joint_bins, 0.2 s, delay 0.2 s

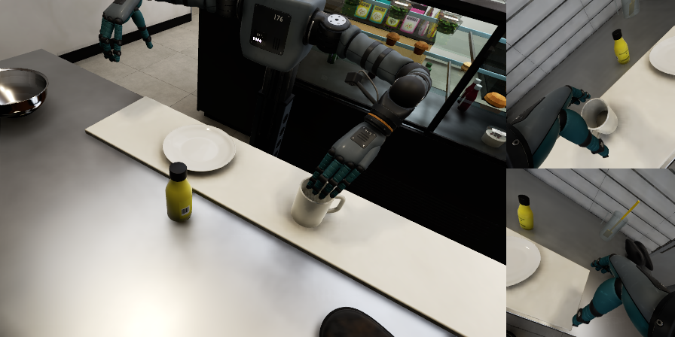R joints 80 69 -52 115 -103 87 -131, 448 -239 210, 0 14 -99, 100 -5 -1, 96, tips 15 -13 123, 21 106 124, 4 106 125, -13 107 122, -28 104 102. L joints 74 74 -60 85 95 -67 -6, 495 358 144, -1 -12 -99, -96 28 -2, 96, tips 15 12 123, 21 -106 124, 4 -106 125, -13 -107 122, -28 -104 102. Torso joints 769. Camera 1007 371 575, -68 -25 -69, -47 87 15

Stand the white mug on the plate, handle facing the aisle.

128 128 128 128 128 128 128 255 128 128 128 128 128 128 128 128 128 128 128 128 128 128 128 144 122 109 122 130 130 120 255 128 128 128 128 128 128 128 128 128 128 128 128 128 128 128 128
